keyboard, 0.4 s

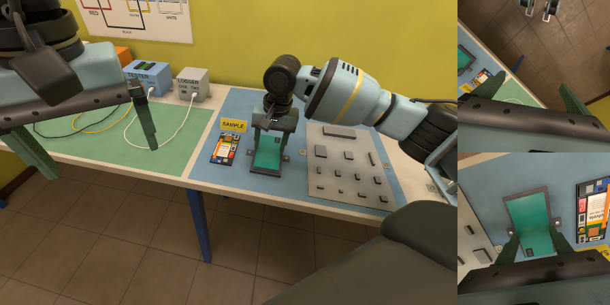R 118 409 437, 0 100 0, -97 0 24, 62. L -162 190 189, 0 100 0, -91 0 -42, 110. Base. Camera 452, 0 71 71, 100 0 0

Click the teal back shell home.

R> d7 r70 s16 z48
